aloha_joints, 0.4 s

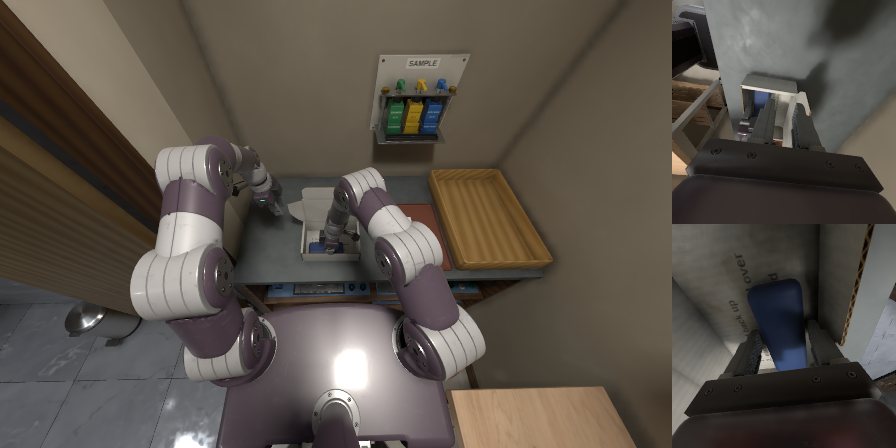R joints -24 61 18 83 34 16 -98, 448 22 874, 1 18 -98, -100 1 -1, 64. L joints 6 22 42 69 15 48 -108, 504 190 1074, 2 -20 -98, 100 -2 2, 26. Torso joints 843. Base. Camera 15 -1 1706, 55 -1 -83, -2 -100 0
[0.101, 0.387, 0.725, 1.204, 0.270, 0.845, -1.877, 0.28, -0.420, 1.059, 0.314, 1.448, 0.600, 0.281, -1.713, 0.68, 0.843, 0.000, 0.000, 0.000]

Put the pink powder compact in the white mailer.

[0.101, 0.386, 0.725, 1.205, 0.270, 0.845, -1.877, 0.28, -0.412, 0.886, 0.211, 1.626, 0.318, 0.404, -1.319, 0.68, 0.843, 0.000, 0.000, 0.000]
